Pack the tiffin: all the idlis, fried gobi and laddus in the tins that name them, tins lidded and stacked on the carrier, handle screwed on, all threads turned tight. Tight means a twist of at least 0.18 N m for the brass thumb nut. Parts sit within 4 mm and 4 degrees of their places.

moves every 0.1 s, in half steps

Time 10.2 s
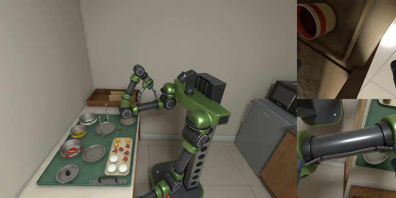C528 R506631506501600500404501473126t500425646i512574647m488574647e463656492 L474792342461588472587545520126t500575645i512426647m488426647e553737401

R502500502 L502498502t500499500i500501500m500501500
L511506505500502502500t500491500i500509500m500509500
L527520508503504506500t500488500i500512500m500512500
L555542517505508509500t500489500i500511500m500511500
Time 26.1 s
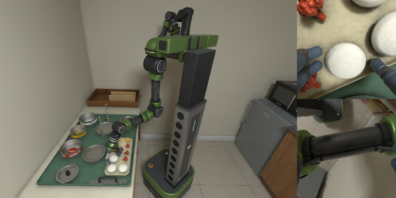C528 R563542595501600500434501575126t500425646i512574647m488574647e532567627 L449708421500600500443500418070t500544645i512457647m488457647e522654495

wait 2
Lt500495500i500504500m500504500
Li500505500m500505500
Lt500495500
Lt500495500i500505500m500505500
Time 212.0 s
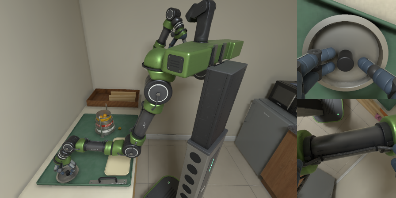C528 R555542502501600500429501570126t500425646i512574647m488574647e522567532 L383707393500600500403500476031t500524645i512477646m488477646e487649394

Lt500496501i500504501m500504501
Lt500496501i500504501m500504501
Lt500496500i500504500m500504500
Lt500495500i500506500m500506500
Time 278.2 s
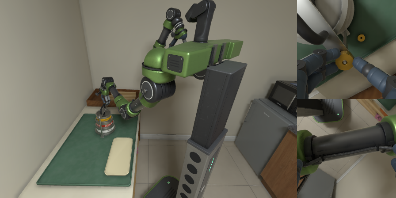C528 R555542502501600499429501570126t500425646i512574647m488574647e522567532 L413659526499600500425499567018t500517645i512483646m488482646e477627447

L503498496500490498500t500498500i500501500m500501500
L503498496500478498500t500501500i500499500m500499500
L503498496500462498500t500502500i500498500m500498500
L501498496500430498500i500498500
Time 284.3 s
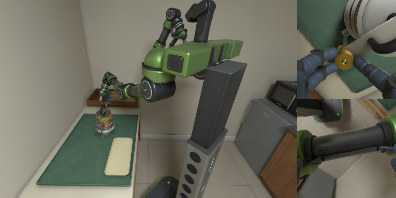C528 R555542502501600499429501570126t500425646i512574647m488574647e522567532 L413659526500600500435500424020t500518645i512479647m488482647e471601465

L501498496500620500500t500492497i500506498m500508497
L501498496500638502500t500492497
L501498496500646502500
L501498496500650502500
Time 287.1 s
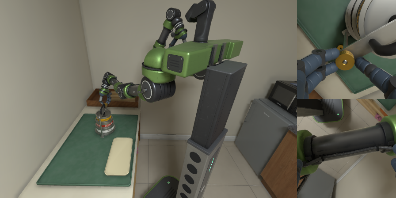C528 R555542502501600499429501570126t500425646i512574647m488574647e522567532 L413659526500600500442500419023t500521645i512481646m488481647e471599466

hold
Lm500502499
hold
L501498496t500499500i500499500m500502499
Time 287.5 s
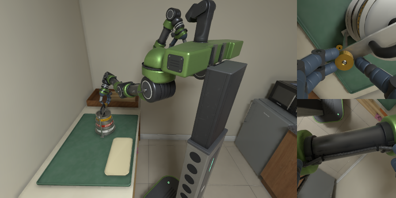C528 R556542502501600499429501570126t500425646i512574647m488574647e522567532 L413659525500600500444500417023t500521645i512481646m488480647e470598466

L501498496500502500500t500496500m500501499
L501496496500506500500t500496500m500501500
L501496496500518500500t500496500i500499500
L501496496500530500500t500499500m500501500
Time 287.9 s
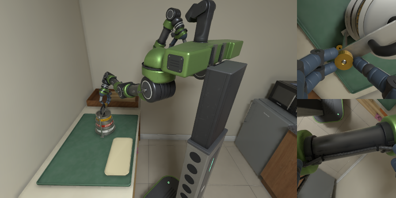C528 R555542502501600499429501570126t500425646i512574647m488574647e522567532 L413659525500600500441500420021t500517646i512479646m488480647e470598466

L502498498500560500500t500497499i500503500m500504499
L502498498502594500500t500494498i500506499m500507498
L502498498502622500500t500492497i500507498m500508497
L502498498500638502500m500506498
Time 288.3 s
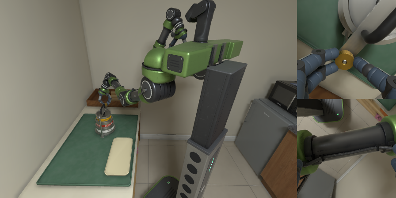C528 R555542502501600499429501570126t500425646i512574647m488574647e522567532 L413659526501600501411501455019t500517645i512481646m488482646e474610461

L502498498500646502500t500491496i500506498m500506498
L502498498500648502500t500491497
L502498498500650502500i500505499
L504498497502648502500
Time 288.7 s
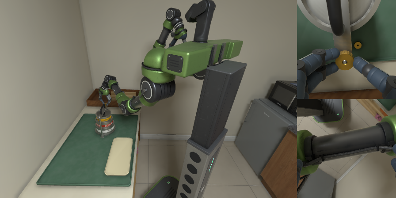C528 R555542502501600499429501570126t500425646i512574647m488574647e522567532 L413659526501600499404502529018t500517645i512482646m488482646e477622452

L502496498503618504500
L501496496504576501500
L501498496502538502500
hold
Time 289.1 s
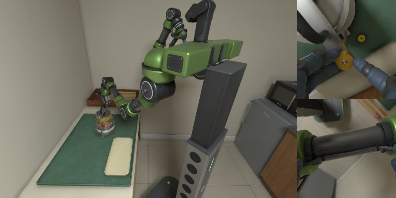C528 R555542502501600499429501570126t500425646i512574647m488574647e522567532 L413659526499600500425500566018t500517645i512482646m488482646e477626447

hold
hold
hold
L501498496500496498500t500492497i500504499
L501498494500490498500t500496499i500502500m500502500
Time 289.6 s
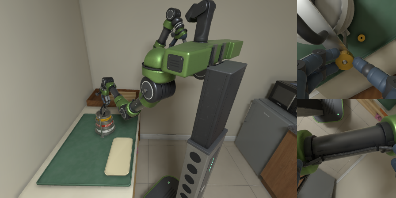C528 R555542502501600499429501570126t500425646i512574647m488574647e522567532 L413659526499600500425499567018t500517645i512482646m488482646e477627447

L501498494500478498500t500501500i500499500m500499500
L501498494500462498500t500502500i500498500m500498500
L501498494500430498500t500502500i500498500
L501498496500396500500i500499500
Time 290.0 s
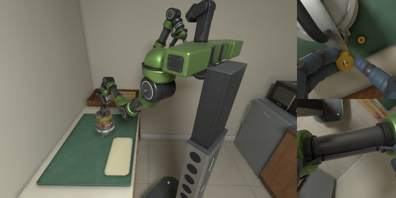C528 R555542502501600500429501570126t500425646i512574647m488574647e522567532 L413659526500600500416500554023t500520646i512481646m488480647e477626448

L501498496500370500500m500499500
L502498498500358502500
L502496498498352502500
L500496498498352502500m500501500
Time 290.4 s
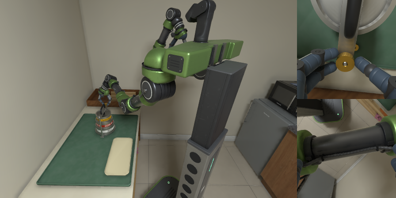C528 R555542502501600500429501570126t500425646i512574647m488574647e522567532 L413659525502600500401502488024t500520646i512480646m488479647e477619455

L500496498498358502500
L499496496498366502500t500501500
L501496494498392502500
L501494492498430502500
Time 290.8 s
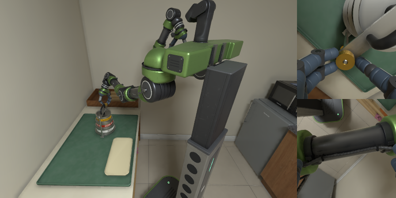C528 R555542502501600500429501570126t500425646i512574647m488574647e522567532 L413660526501600501432501426024t500521646i512480646m488480647e471602465

hold
hold
hold
hold
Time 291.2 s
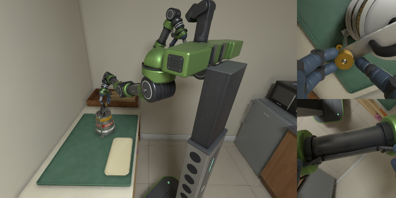C528 R556542502501600500429501570126t500425646i512574647m488574647e522567532 L413659525500600500445500417025t500521646i512480646m488480647e470597467

L503498496t500498500i500499500
L503498496500504500500t500494500
L505498495500510500500
L505498495500522500500t500494500
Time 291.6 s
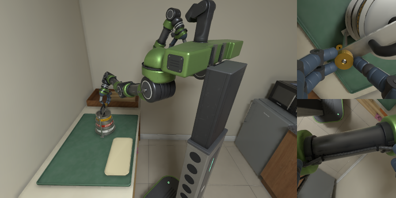C528 R555542502501600499429501570126t500425646i512574647m488574647e522567532 L413659525500600500443500418021t500517646i512479647m488480647e470597467

L504498497500538500500t500498499i500501500m500502500
L504498497500570500500t500496498i500504499m500504499
L504498499500602500500t500493496i500506498m500507498
L504498499500628502500t500491496i500506498m500507498
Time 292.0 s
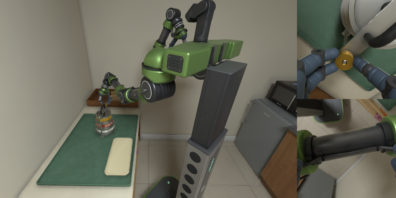C528 R555542502501600499429501570126t500425646i512574647m488574647e522567532 L413659526501600500417501444019t500517645i512481646m488482646e473607463

L502498498500642502500
L504498497500648502500
L504496497500650502500i500503499
L504496497500650502500
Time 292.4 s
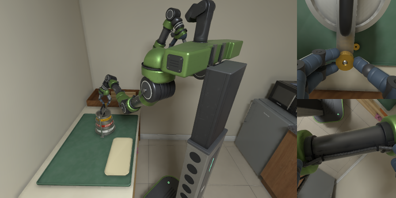C528 R555542502501600499429501570126t500425646i512574647m488574647e522567532 L413659526501600499401501516018t500518645i512482645m488482646e477621454

L504496499502644502500
L502496498502608502500
L502496498504566501500
hold
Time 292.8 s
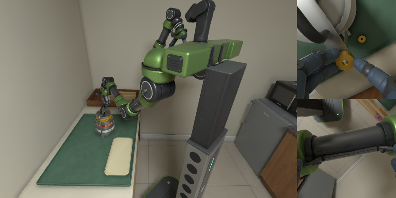C528 R555542502501600499429501570126t500425646i512574647m488574647e522567532 L413659526500600499424500565018t500518645i512482645m488482646e477626448

hold
hold
hold
L503496496500496500500t500492498i500501500m500503499
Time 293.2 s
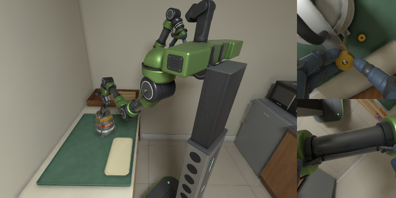C528 R555542502501600499429501570126t500425646i512574647m488574647e522567532 L413659526500600500426500567018t500518645i512482645m488482646e477627447

L503496496500490500500t500498499m500501500
L503498496500478500500t500501500i500499500m500499500
L503498496500462500500t500502500i500498500m500498500
L501498496500430498500
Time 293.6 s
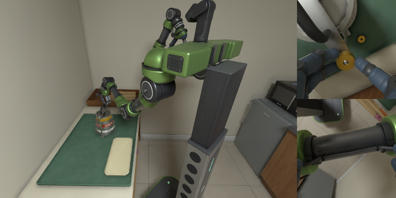C528 R555542502501600500429501570126t500425646i512574647m488574647e522567532 L414659526500600500418500558023t500520646i512481646m488481647e477627447

L501498496500396498500i500499500
L499498496500372500500i500502500
L502498498498358502500i500502500
L500496498498354502500
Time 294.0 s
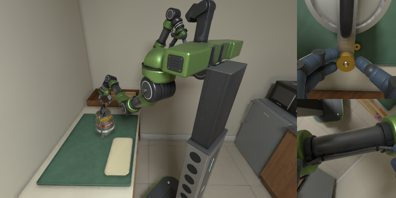C528 R555542502501600500429501570126t500425646i512574647m488574647e522567532 L414660525501600500400501498023t500521646i512482646m488480647e477622453

L500496498499352504500t500498499
L501496496499356504500
L501496496499362504500
L501494494498392502500
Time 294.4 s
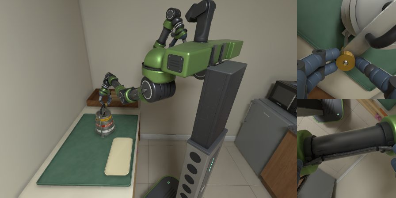C528 R555542502501600500429501570126t500425646i512574647m488574647e522567532 L414660526501600500428501431022t500520645i512482646m488480647e473607463

L501494494498432502500
hold
hold
L501496494t500500501i500501499
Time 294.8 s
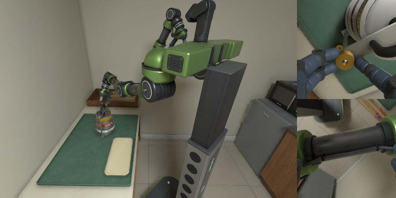C528 R556542502501600500429501570126t500425646i512574647m488574647e522567532 L414659526500600499444499417022t500520645i512481646m488480647e470597467

hold
Lt500499500i500499500m500502500
L501498494502502500500t500495500i500498501m500505500
L501496494502506500500t500494500
L503496494502516500500t500499500m500501500
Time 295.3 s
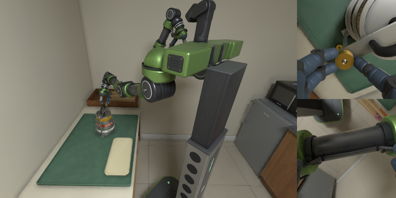C528 R555542502501600499429501570126t500425646i512574647m488574647e522567532 L413659525500600500443500417020t500517646i512480646m488481647e470597467

L503498494502530500500t500498498i500502499m500503498
L503498496502560500500t500495497i500505498m500506497
L502498498502594500500t500492496i500507498m500508497
L502498498500622500500
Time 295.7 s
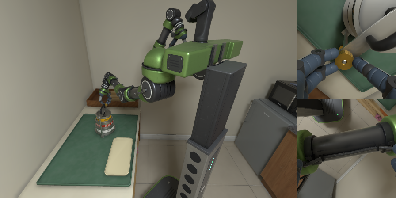C528 R555542502501600499429501570126t500425646i512574647m488574647e522567532 L413659525501600501425501434019t500517645i512481646m488482646e473607463

L502496498500640502500i500505499
L504496497500646502500t500493498i500504499
L503496496501650504500
L503496496503650504500
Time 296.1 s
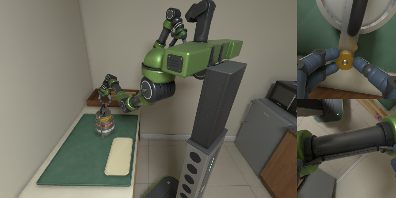C528 R555542502501600499429501570126t500425646i512574647m488574647e522567532 L413659526502600500400502500018t500518645i512482646m488483646e477620454

L503496496503648504500
L502496498503618504500
L502496498503578504500
Lt500491497i500501500m500504499
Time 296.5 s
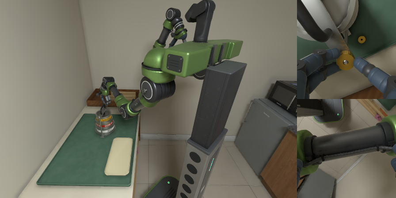C528 R555542502501600499429501570126t500425646i512574647m488574647e522567532 L413659526500600500421500561018t500518645i512483646m488483646e477626447

hold
hold
hold
hold
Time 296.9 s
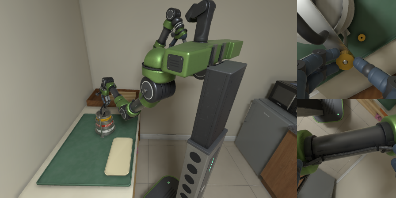C528 R555542502501600499429501570126t500425646i512574647m488574647e522567532 L413659526499600501425499567019t500518645i512482646m488483646e477627447

L501498496500496498500
L501498494500490498500t500496499i500501500m500502499
L501498494500478498500t500501500i500499500m500499500
L501498494500462500500t500502500i500498500m500498500
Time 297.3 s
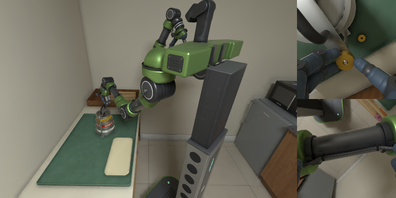C528 R556542502501600499429501570126t500425646i512574647m488574647e522567532 L413659526500600501422500562021t500519646i512482646m488482647e477627447

L501498494500430498500t500502500m500498500
L501498496500396498500i500499500
L502498498500372500500
L502498498500358500500
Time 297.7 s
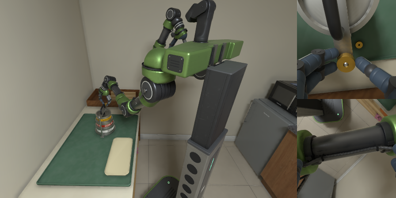C528 R555542502501600500429501570126t500425646i512574647m488574647e522567532 L414659525502600501401502516024t500521646i512481646m488480647e477624451

L502496500498354502500
L500496498498350502500
L500494498498352502500
L499494496498358502500
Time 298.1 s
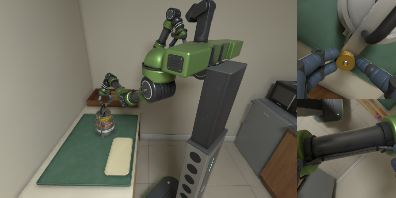C528 R555542502501600500429501570126t500425646i512574647m488574647e522567532 L414660526502600501413502451024t500521646i512481646m488480647e474612460

L501494494498394502500
L501494492498434502500
hold
hold
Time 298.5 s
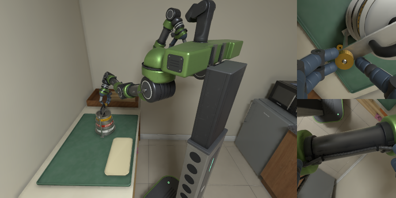C528 R555542502501600500429501570126t500425646i512574647m488574647e522567532 L413659525500600501444501417024t500521646i512480646m488480647e470599466

hold
hold
L501500496500504500500t500496500i500499501
L504500497498510500500t500495500
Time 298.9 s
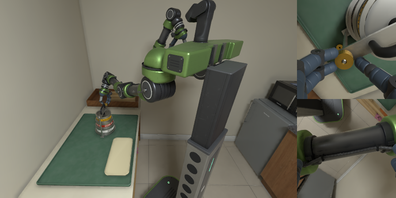C528 R555542502501600500429501570126t500425646i512574647m488574647e522567532 L413659525500600501444501417023t500519646i512479647m488479647e470598466

L504500497498522500500t500495500i500499500
L504500497500538500500t500494500
L502500498500570500500t500497499i500503499m500502500
L502500498502604500500t500494498i500505499m500505499
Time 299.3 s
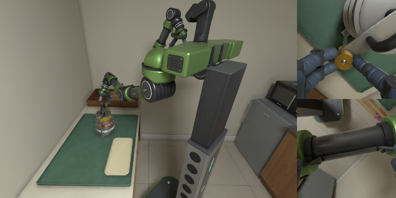C528 R555542502501600500429501570126t500425646i512574647m488574647e522567532 L413659525500600500427500431020t500517646i512480646m488480647e472603464

L502500500500628500500t500492496i500508498m500507498
L502498498500642500500i500506498
L504498497500648502500t500491496
L504498497500650502500t500492497i500504499
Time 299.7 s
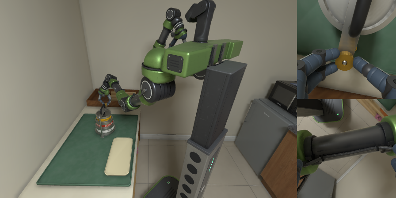C528 R555542502501600499429501570126t500425646i512574647m488574647e522567532 L413660526502600500400502496018t500517645i512482646m488481646e476618456

L504498497502652502500
L504498497502644502500m500504499
L504496497504608503500
L504498497504566503500
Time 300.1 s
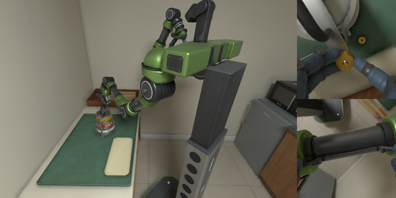C528 R555542502501600499429501570126t500425646i512574647m488574647e522567532 L413660526501600499420501560018t500518645i512483646m488482646e477626448

L504498497502530502500
hold
hold
hold
Lt500493497i500502499m500503499
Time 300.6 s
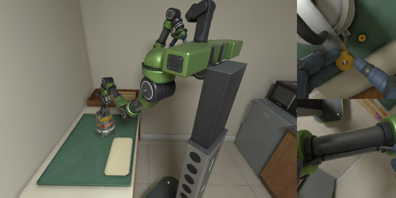C528 R555542502501600499429501570126t500425646i512574647m488574647e522567532 L413660526500600500425500567020t500519645i512483646m488482646e477627447

Lt500498499i500501500m500501500
Lt500501500i500499500m500499500
Lt500502500i500498500m500498500
Lt500503500i500496500m500496500
L502498498i500497500
Lt500502500m500498500
Lt500501500
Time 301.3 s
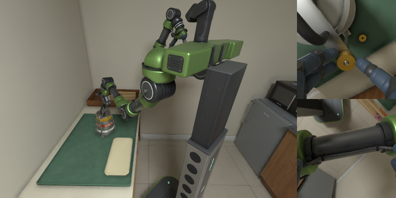C528 R555542502501600500429501570126t500425646i512574647m488574647e522567532 L414659526500600500425500567027t500523646i512479646m488478646e477627447

Lt500501500
L502498498500490500500t500501500i500499500
L502498498500476500500m500499500
L501498496500438500500
L501498496500400500500
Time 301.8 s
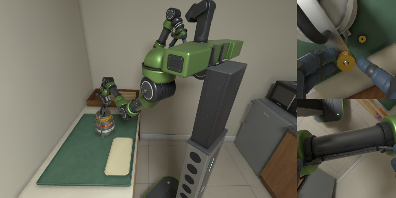C528 R555542502501600500429501570126t500425646i512574647m488574647e522567532 L414660526501600500419501558028t500523646i512478646m488478646e477626448

L501498496500368500500i500499501
L500498498500352502500
L500496498498346502500
L500496498499344504500
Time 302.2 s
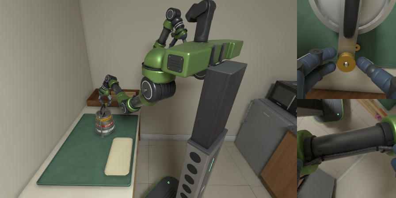C528 R555542502501600500429501570126t500425646i512574647m488574647e522567532 L414660525502600500400502492029t500523646i512477647m488477646e477619455

L499496496499350504500
L499496496499356504500
L499494494498388502500
L501494492498428502500
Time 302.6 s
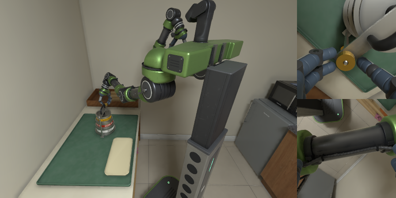C528 R555542502501600500429501570126t500425646i512574647m488574647e522567532 L414660526501600501432501426029t500523646i512477647m488477646e472603465

hold
L503496494
hold
hold
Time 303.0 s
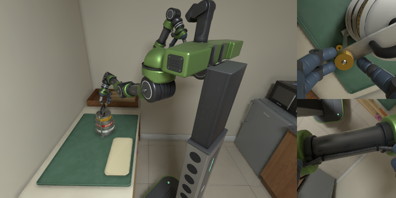C528 R555542502501600500429501570126t500425646i512574647m488574647e522567532 L413660525500600500445500417029t500523646i512477647m488477646e470597467

hold
Lt500498500i500503500m500501501
Lt500495500i500506500m500504501
Lt500495500m500505500
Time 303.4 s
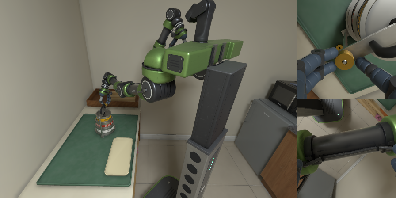C528 R555542502501600499429501570126t500425646i512574647m488574647e522567532 L413660525500600500445500417024t500521646i512480647m488479647e470597467

Lt500495500i500506500m500506500
Lt500495500i500501500m500506500
Lt500498499i500503499m500502499
Lt500487495i500512496m500510496
Lt500480490i500518493m500516493
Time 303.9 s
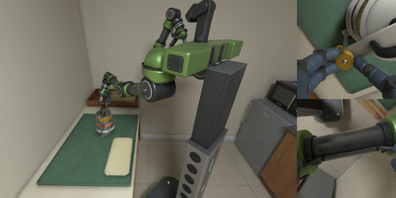C528 R555542502501600499429501570126t500425646i512574647m488574647e522567532 L414660526500600500444500417018t500517645i512483647m488482647e470597467

L503498494500502500500
L503498496500524500500t500481491i500517493m500516494
L503496496500558500500
L502496498500588500500t500482492
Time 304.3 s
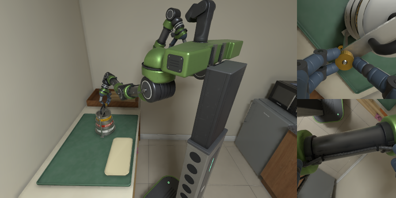C528 R555542502501600499429501570126t500425646i512574647m488574647e522567532 L413660526501600500433501426017t500516645i512483647m488483647e471601465

L502496498500606500500t500481492i500518493m500517494
L502496498500614502500t500478490i500520492m500519493
L504496497500618502500t500475487i500522490m500521491
L504496497500618502500t500474486i500523489m500522490
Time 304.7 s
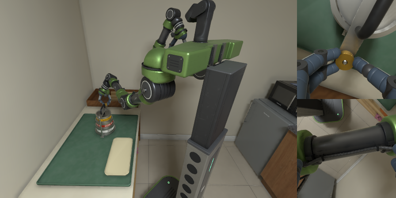C528 R555542502501600499429501570126t500425646i512574647m488574647e522567532 L413660526501600500403501475016t500517645i512484647m488483646e476615458

L504496497500618502500i500523490
L503496496500594502500
L503496496502562502500m500521491
hold
